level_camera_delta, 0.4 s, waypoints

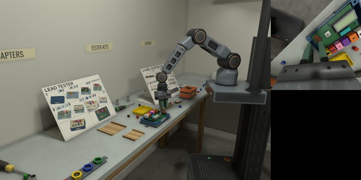R 180 460 1212, 9 98 -19, -91 0 -42, 19. Base. Camera 540, 0 28 96, 100 1 0

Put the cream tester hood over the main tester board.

R557472610502494502544 B500500500
